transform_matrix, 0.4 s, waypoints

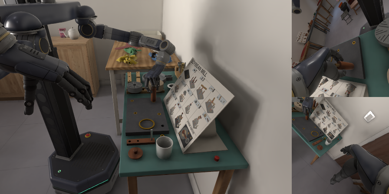R 440 -509 1095, 0 0 -100, 82 57 0, 96, tips 15 -12 123, 21 106 124, 4 106 125, -13 107 122, -28 104 102. L 524 69 845, 18 -11 -98, 67 75 4, 30, tips 16 -24 124, 24 -70 125, 6 -69 125, -10 -43 56, -22 -42 51. Base. Camera 707 -766 1301, -23 83 -51, 97 26 -1
right matrix: -0.575 0.818 -0.001 0.440 0.818 0.575 -0.001 -0.509 0.000 -0.002 -1.000 1.095; gripper: 0.096; thumb: 0.015 -0.012 0.123; index: 0.021 0.106 0.124; middle: 0.004 0.106 0.125; ring: -0.013 0.107 0.122; little: -0.028 0.104 0.102
left matrix: -0.725 0.665 0.181 0.524 0.657 0.746 -0.112 0.069 -0.209 0.038 -0.977 0.845; gripper: 0.030; thumb: 0.016 -0.024 0.124; index: 0.024 -0.070 0.125; middle: 0.006 -0.069 0.125; ring: -0.010 -0.043 0.056; little: -0.022 -0.042 0.051
base: 0.000 0.000 0.000

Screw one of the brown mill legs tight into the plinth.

right matrix: -0.575 0.818 -0.001 0.440 0.818 0.575 -0.003 -0.509 -0.002 -0.002 -1.000 1.094
left matrix: -0.984 -0.071 0.165 0.523 -0.056 0.994 0.094 0.068 -0.171 0.083 -0.982 0.846; gripper: 0.032; thumb: 0.015 -0.023 0.124; middle: 0.006 -0.071 0.125; ring: -0.010 -0.040 0.063; little: -0.021 -0.040 0.055
